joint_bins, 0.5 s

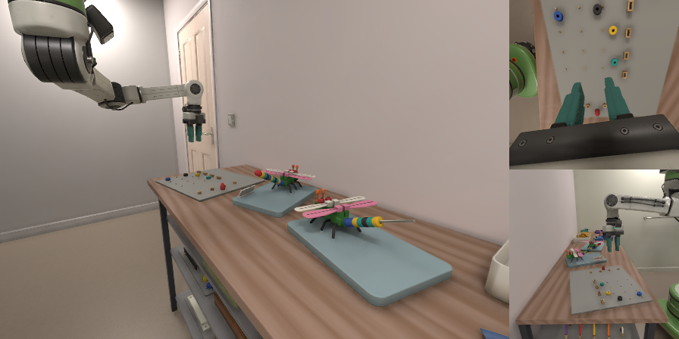R joints -61 80 82 88 -76 -99 62, 822 156 217, -1 8 -100, 100 6 0, 33. Torso joints 517. Base. Camera 161 -760 325, 75 62 -23, 64 -77 -1

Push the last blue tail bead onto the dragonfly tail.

128 128 128 128 128 128 128 90 128 129 134 132
